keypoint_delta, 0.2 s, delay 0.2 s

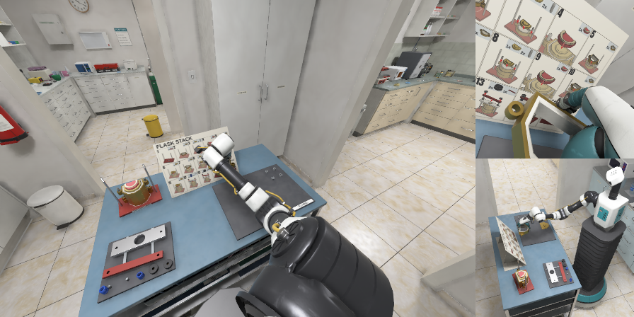R -86 536 619, 0 100 0, -13 0 99, 85, tips 15 -2 125, 23 99 126, 6 97 125, -10 42 56, -22 41 51. Base. Head -51 38. Camera 1558, 0 62 78, 100 0 0

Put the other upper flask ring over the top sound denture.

R496499500498501515502501485t502532500i499486502m500481499r500500500l500500500 B516548617
